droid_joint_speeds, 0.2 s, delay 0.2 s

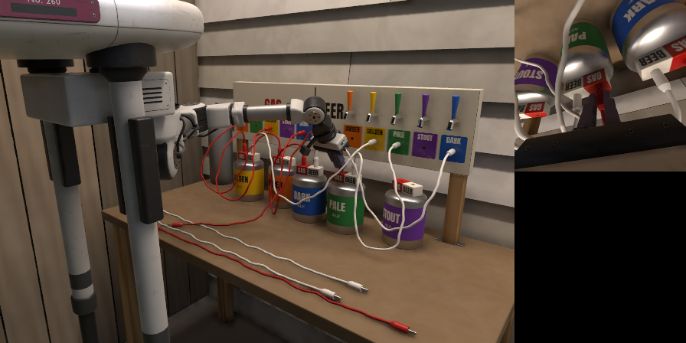R joints -42 94 86 100 112 71 127, 873 -89 217, 56 -9 -82, 16 99 0, 13. Torso joints 648. Base. Camera -215 -724 539, 71 65 -27, 67 -74 -1

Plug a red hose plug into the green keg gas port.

[0.03, -0.02, -0.01, -0.07, -0.03, 0.02, 0.05, 1.00, -0.039, 0.000, 0.000, 0.00]
